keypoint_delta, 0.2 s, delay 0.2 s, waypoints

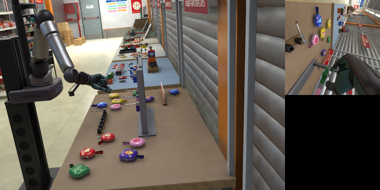R -228 434 1526, 84 55 1, -1 0 100, 17, tips 15 24 124, 15 69 126, 6 44 74, -10 40 66, -21 39 59. Base. Camera 617, -3 30 95, 100 9 0

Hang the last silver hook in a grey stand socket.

R441578556494511506493511497t500500500i500500500m500500500r500500499l500500499 B500500500
